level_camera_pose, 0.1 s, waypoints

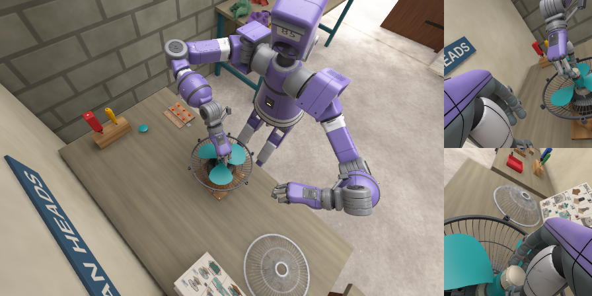R 66 817 439, -1 100 0, 46 1 -89, 21, tips 14 28 124, 24 65 125, 6 64 125, -10 41 57. L 260 690 221, -30 95 8, 92 31 -24, 28, tips 15 -25 124, 24 -69 125, 6 -68 125, -10 -40 66. Base. Camera 1040, 7 86 50, 100 -8 0
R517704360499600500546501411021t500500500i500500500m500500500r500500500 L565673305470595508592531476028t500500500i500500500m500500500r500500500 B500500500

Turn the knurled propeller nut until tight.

R517704360500600500474500404007t503517495i498492498m500491496r500500499 L565672305470595508592531476028i499500501m500499500r500500499 B500501499
